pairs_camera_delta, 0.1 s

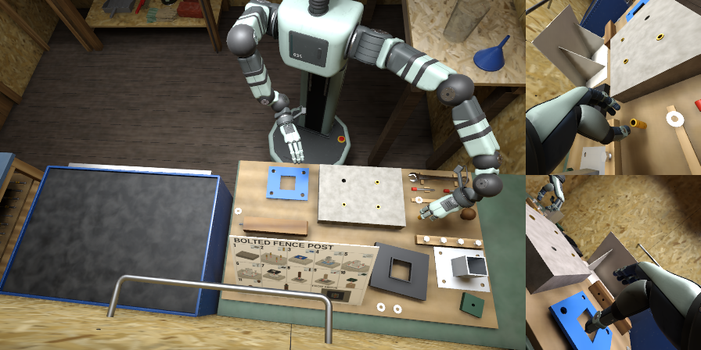R 129 -76 1113, 22 85 48, 14 46 -87, 81, tips 13 -10 103, 18 89 104, 3 90 105, -11 90 102. L 567 124 1020, 9 38 92, 91 -40 7, 30, tips 13 -18 104, 19 -60 105, 5 -60 105, -8 -34 56. Base. Camera 1136, -9 -38 -92

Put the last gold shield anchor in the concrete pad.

R: position x=+0 y=+0 z=+0 thumb thumb_x=+0 thumb_y=+0 thumb_z=+0 ring ring_x=+0 ring_y=+0 ring_z=+0 | L: position x=+1 y=+3 z=+9 rotation rx=+0.0 ry=-0.2 rz=-0.4 grip=+1 thumb thumb_x=+0 thumb_y=+0 thumb_z=+0 index index_x=+0 index_y=+0 index_z=+0 middle middle_x=+0 middle_y=+0 middle_z=+0 ring ring_x=+0 ring_y=+0 ring_z=+0 | base forward=+0 left=+0 turn_left=+0.0
